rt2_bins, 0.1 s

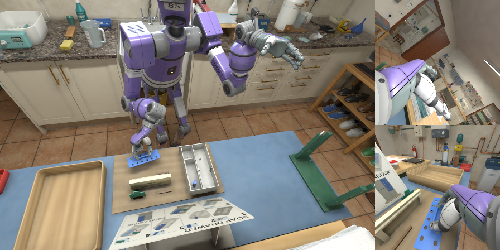R 431 -325 80, 53 -6 -85, -8 -100 2, 24, tips 15 19 124, 15 72 125, 6 44 64, -10 42 57. L 563 139 565, 78 -63 3, -63 -78 2, 96, tips 15 12 123, 21 -106 124, 4 -106 125, -13 -107 122. Base. Camera 897 -399 863, -54 35 -77, 46 88 7

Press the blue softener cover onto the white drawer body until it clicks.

0 139 140 133 126 130 151 230 128 128 128 128 128 128 128 128 128 128 128 128 128 128 128 128 128 128 0 128 128 128 128 128 128 128 128 128 128 128 128 128 128 128
